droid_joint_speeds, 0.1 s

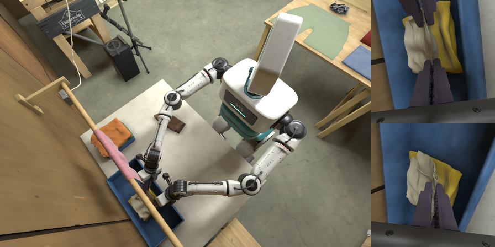R joints 85 6 -94 44 77 -48 -53, 751 -29 68, 56 23 -80, -81 -4 -58, 6. L joints 78 11 -78 51 60 -56 -48, 745 56 68, 58 -19 -79, -81 -3 -58, 4. Torso joints 292. Base. Camera 611 214 1152, -24 -35 -91, -78 62 -4

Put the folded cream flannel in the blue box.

[0.02, -0.09, 0.13, -0.19, 0.25, -0.32, -0.25, 0.94, 0.05, -0.09, 0.10, -0.23, 0.30, -0.25, -0.27, 1.00, 0.000, 0.000, 0.000, 0.00]
